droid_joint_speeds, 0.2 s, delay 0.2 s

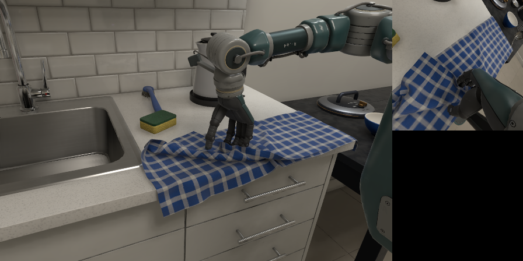R joints 99 13 -99 99 -87 92 -24, 462 83 33, -14 40 -91, 29 -86 -42, 55, tips 15 12 125, 21 82 125, 4 82 126, -12 82 122, -27 84 109. Torso joints 663. Camera -32 380 354, 81 -39 -44, -41 -91 3

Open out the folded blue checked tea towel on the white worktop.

[-0.03, -0.11, 0.00, -0.34, -0.02, 0.00, -0.23, 0.42, 0.000, 0.000, 0.000, 0.000, 0.000, 0.000, 0.000, 0.000, 0.000, 0.000, 0.000, 0.000, 0.000, 0.000, 0.000, 0.000]
